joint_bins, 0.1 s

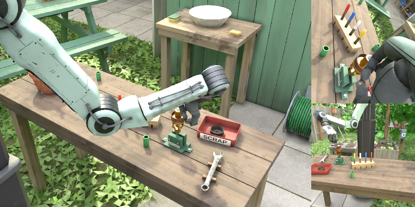R joints 50 24 85 39 -111 -86, 488 -306 185, 0 -1 -100, 65 76 -1, 4, tips 22 38 129, 25 68 131, 8 54 76, -14 51 67. Torso joints 736. Camera -403 -672 911, 72 40 -56, 48 -88 -1

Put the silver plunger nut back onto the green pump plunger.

120 131 127 128 128 131 0 128 128 128 128 128 128 128 128 128 128 128 128 128
